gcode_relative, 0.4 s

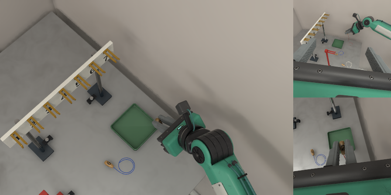R 661 -267 174, 72 5 -70, 5 -100 -2, 12. L 561 168 505, 31 -87 -38, -95 -29 -11, 110. Camera 466 -7 1181, 25 -26 -93, -66 -75 3

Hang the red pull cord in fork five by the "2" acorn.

T1 G91 G1 X11.0 Y9.5 Z67.8 A0.7 B-16.6 C0.7 S0.1
